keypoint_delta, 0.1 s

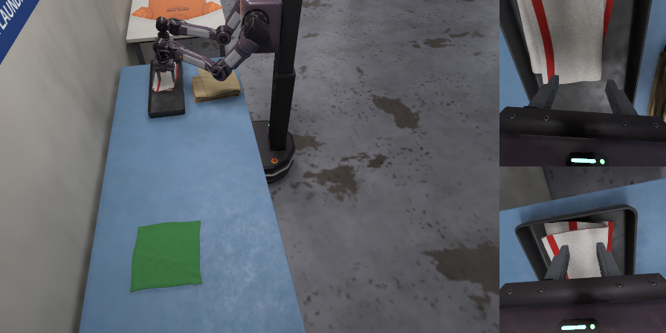R -529 1024 1656, -8 100 -1, 99 8 9, 40. L -492 1029 1428, -7 100 -1, 100 7 1, 70. Base. Camera 1105, 0 80 60, 100 0 0

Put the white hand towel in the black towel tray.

R482501495496499497504500501 L500500500
